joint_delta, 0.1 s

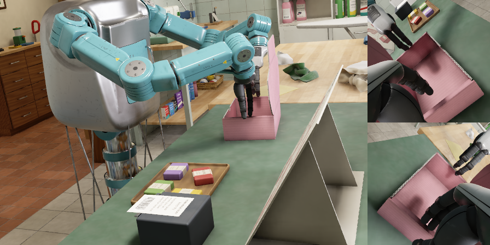R joints 65 21 -51 69 81 -87 -61, 529 -107 93, 2 -10 -99, -13 99 -10, 27, tips 15 26 124, 21 68 125, 4 69 127. L joints 55 32 -42 89 76 -86 -40, 496 153 105, -4 8 -100, -17 98 8, 62, tips 15 -14 124, 21 -82 125, 4 -100 128. Torso joints 348. Base. Camera 933 -1422 501, -40 87 -29, 92 38 -13

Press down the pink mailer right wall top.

R507501502502502490507505t500500500i500500500m499510503 L483524548499529514584497t500503500i501499500m500515497 B500500500
